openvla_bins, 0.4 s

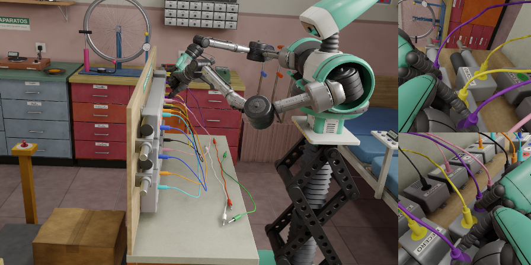R -124 -232 1755, -73 50 47, -3 66 -75, 4, tips 16 33 126, 18 58 127, 7 45 63, -10 43 56, -22 42 51. L -124 -158 1660, -69 68 23, 4 36 -93, 3, tips 18 -35 124, 17 -61 126, 7 -45 62, -10 -43 56, -22 -42 51. Base. Camera 1590, 6 -93 -36

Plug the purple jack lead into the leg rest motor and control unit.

152 119 122 128 131 130 27 128 123 127 127 134 127 128 128 129 128 128 129 128 128 129 152 119 124 128 126 127 26 128 134 128 128 122 128 128 128 129 128 129 130 128 128 128 128 128 128
